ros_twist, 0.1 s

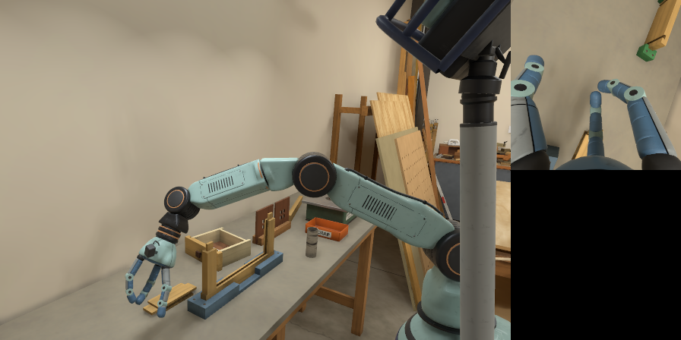R 588 430 132, 2 57 -82, 100 -2 1, 55, tips 0 -83 146, 10 6 147, -10 6 147. Base. Camera -45 895 617, 54 -81 -21, -83 -56 3

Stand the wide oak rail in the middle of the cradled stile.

twist: {linear: {x: 0.000, y: 0.000, z: 0.000}, angular: {x: 0.00, y: 0.00, z: 0.00}}
gripper: {position: 0.055}
thumb: {thumb_x: 0.000, thumb_y: 0.000, thumb_z: 0.000}
index: {index_x: 0.000, index_y: 0.000, index_z: 0.000}
middle: {middle_x: 0.000, middle_y: 0.000, middle_z: 0.000}
cmd_vel: {linear: {x: 0.086, y: -0.140}, angular: {z: 0.01}}
